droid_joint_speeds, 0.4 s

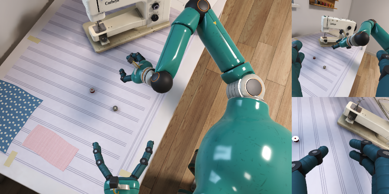R joints 146 66 -87 131 -117 109 5, 549 -176 143, 74 -37 -57, -23 -92 31, 37, tips 0 -30 146, 12 24 147, -12 24 147. L joints 70 60 42 138 -71 76 -66, 382 170 317, 42 -90 -7, -89 -43 15, 126, tips 0 75 145, 12 -74 147, -12 -74 147. Torso joints 229. Camera 225 391 1128, 18 -43 -89, -91 -42 2

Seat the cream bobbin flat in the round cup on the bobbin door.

[0.16, -0.84, -0.75, -0.12, -0.33, -0.07, 0.80, 0.84, 0.000, -0.003, 0.006, 0.000, 0.015, 0.003, 0.000, 0.015, 0.003, 0.00, 0.00, 0.00, 0.00, 0.00, 0.00, 0.00, 0.00, 0.000, 0.000, 0.000, 0.000, 0.000, 0.000, 0.000, 0.000, 0.000, 0.001]
